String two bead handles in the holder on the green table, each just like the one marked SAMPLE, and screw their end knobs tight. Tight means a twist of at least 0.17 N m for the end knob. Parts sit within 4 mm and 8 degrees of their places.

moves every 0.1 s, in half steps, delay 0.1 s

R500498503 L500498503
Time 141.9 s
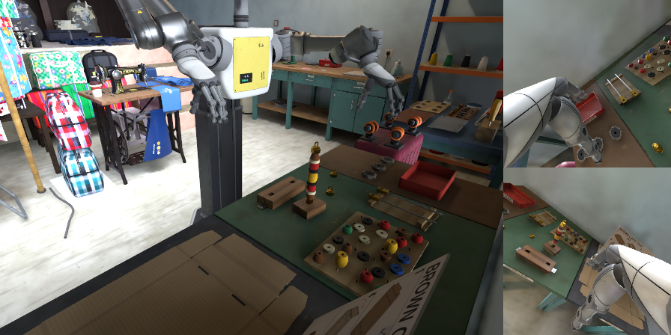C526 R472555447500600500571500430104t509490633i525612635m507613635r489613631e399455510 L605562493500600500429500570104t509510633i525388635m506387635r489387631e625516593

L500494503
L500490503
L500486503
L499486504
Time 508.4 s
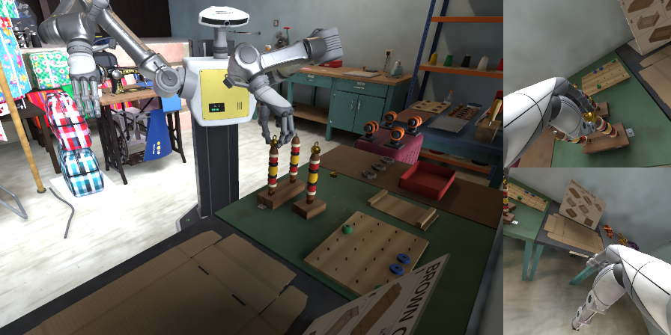C526 R390555459500600500535500406104t509490633i525612635m507613635r489613631e351483561 L518573445500600500413500550019t515468635i526432636m507433635r489456571e562516517

Lt501492498i500505499m500500499
Lt501487497i499507499m500502499r500500498
Lt501487497r500500497
Lt501489497i499506498m500503498r500500497
L501498503500512500500t501490497m500504498r500500497
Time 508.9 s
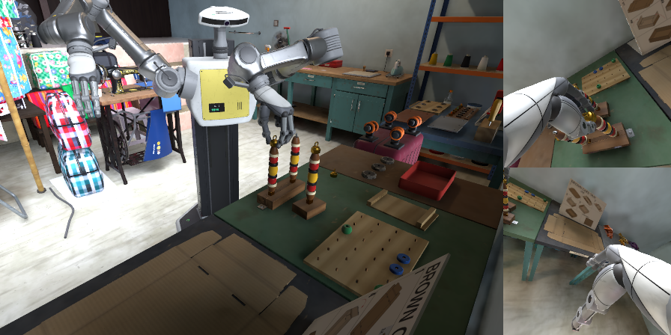C526 R390555459500600500535500406104t509490633i525612635m507613635r489613631e351483561 L518573445500600500413500550017t516466635i526432636m507433635r489456569e562516517

L502498501497528501500t501490497i499507497r500500497
L504498502499556502500
L503498504499584502500t501489497r500500497e571510537
L502498505500600500500t501488497i499508498r500499497
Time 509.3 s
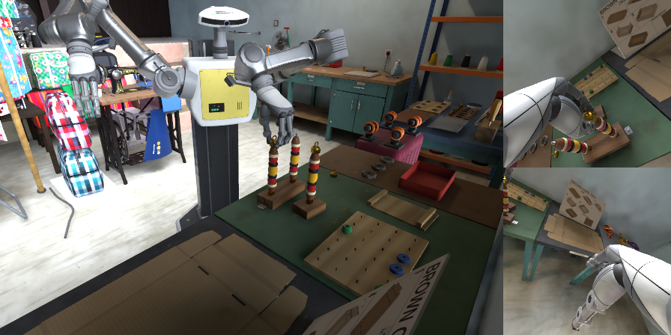C526 R390555459500600500535500406104t509490633i525612635m507613635r489613631e351483561 L518573444500600500431500572017t516466634i526432635m507433635r489456566e568517520

L502498505499604502500t501487496m500504498
L501498503499604502500t501487496r500499497e574528545
L501498503499604502500t501487496
L501498503499604502500t501487497i498509498r500499498
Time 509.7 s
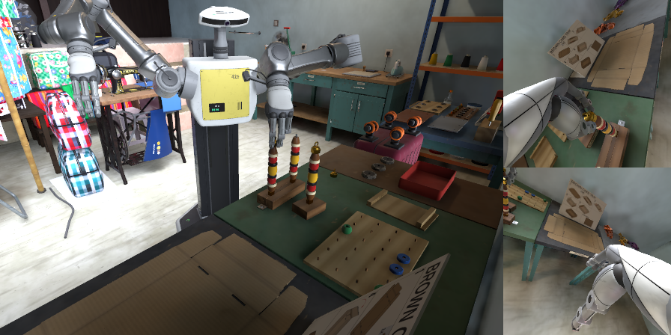C526 R390555459500600500535500406104t509490633i525612635m507613635r489613631e351483561 L518573445501600501487500599016t516465634i527432636m507434634r489455563e583520529

L501498503500604504500t501487497
L502498501500604504500t501487497r500499499
L504498502501604503500t501487496i498509497m500504499
L501498503501604503500
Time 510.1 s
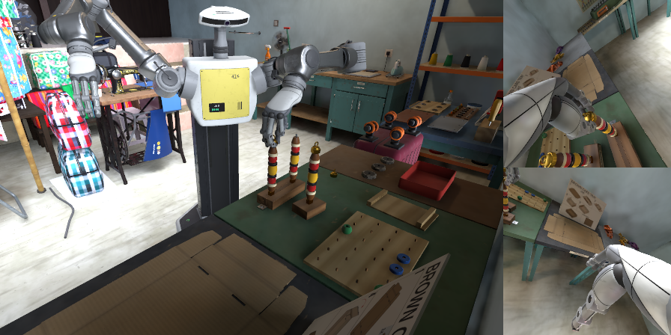C526 R390555459500600500535500406104t509490633i525612635m507613635r489613631e351483561 L518573445501600500565499576016t516466635i526432636m507434634r489454560e590526532

L498498504501604503500
L498498504501604503500
L500498504502606501500
L500498504502606501500e393512428
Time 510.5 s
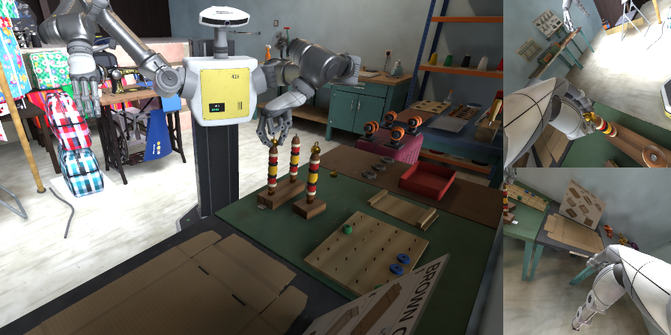C526 R390555459500600500535500406104t509490633i525612635m507613635r489613631e351483561 L518573445500600499599500513016t516466635i526432636m507434635r489454560e583536524

L497498505503602499500
L497498505503570499500
L497498505503532499500
hold
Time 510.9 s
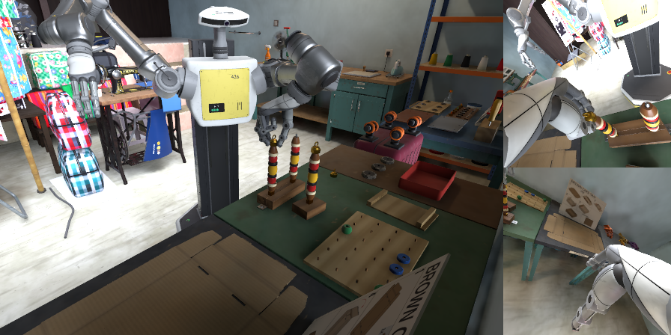C526 R389555459500600500535500406104t509490633i525612635m507613635r489613631e351483561 L518573445499600500590501456016t516466635i526433636m507434635r489454560e564537512

hold
hold
hold
hold
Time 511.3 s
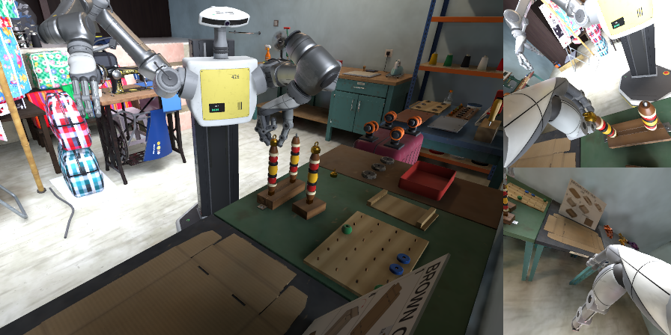C526 R390555459500600500535500406104t509490633i525612635m507613635r489613631e351483561 L518573445500600501589501455016t516466635i526432636m507434635r489454560e562537512

L498498504
hold
L500498504
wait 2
L500498504500490500500t501492498i499505498m500502499
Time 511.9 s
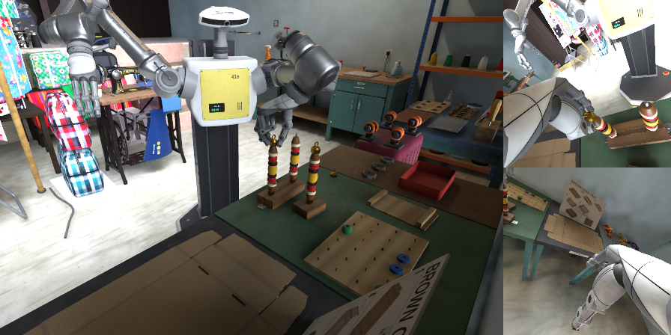C526 R390555459500600500535500406104t509490633i525612635m507613635r489613631e351483561 L518573445500600501589500455016t516466635i526432636m507434635r489454560e562537511

L501498503498472499500t500499500i500501500m500501500
L503498504498440499500t500501500i500499500m500499500e571500537
L505498504499410502500
L505498504499394502500t500500499i500499500m500499500e598484563
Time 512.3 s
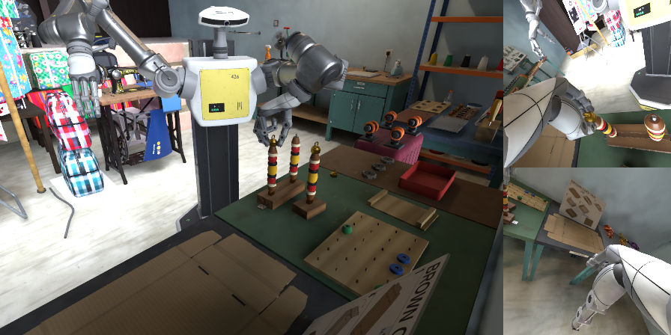C526 R390555459500600500535500406104t509490633i525612635m507613635r489613631e351483561 L517573445501600500599499483019t515468635i526431636m507433635r489454560e569537515

L503498504499390502500t500501500i500499500m500499500
L501498503496390503500t499504500i500496500m500495500
L500496504496392503500t499505500m500494500r500502504
L500496504496394503500t500503499r500501506
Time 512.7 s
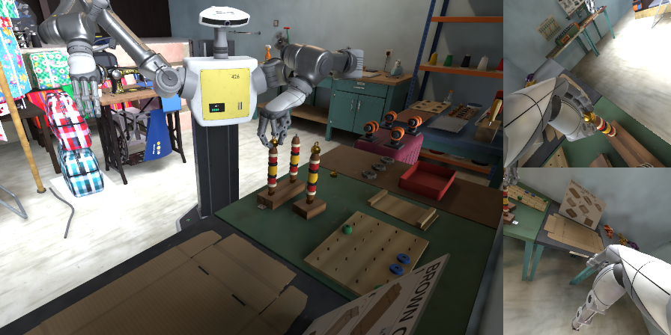C526 R390555459500600500535500406104t509490633i525612635m507613635r489613631e351483561 L518573445501600501587498549022t515469635i526430636m507431635r489454560e587531528

L500498504497396501500m500499500r500501506e503448521
L499498502497394501500r500501506
L499498502497392501500i499500499r500501505
L499498502496392498500r500501504
